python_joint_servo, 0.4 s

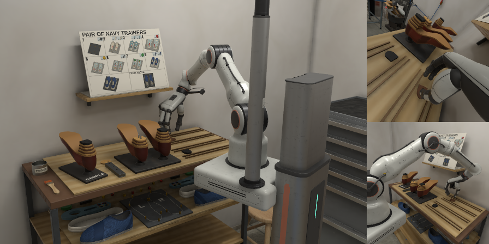R joints 30 50 68 6 96 -156, 647 -198 79, 2 1 -100, 10 100 2, 44, tips 22 34 176, 34 99 178, 9 99 178, -14 57 94, -30 55 84. Torso joints 530. Base. Camera -713 1256 717, 63 -72 -29, -75 -66 0
arm.servo_j([0.519, 0.871, 1.190, 0.104, 1.684, -2.716])
arm.gripper.move(0.044)
arm.move_thumb(0.022, 0.034, 0.176)
arm.move_index(0.034, 0.099, 0.178)
arm.move_middle(0.009, 0.099, 0.178)
arm.move_ring(-0.014, 0.057, 0.094)
arm.move_little(-0.030, 0.055, 0.084)
torso.move(0.530)
base.move(0.000, 0.000, 0.000)

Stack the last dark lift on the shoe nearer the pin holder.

arm.servo_j([0.497, 1.003, 0.988, -0.006, 1.794, -2.807])
arm.move_thumb(0.021, 0.034, 0.176)
arm.move_middle(0.009, 0.099, 0.177)
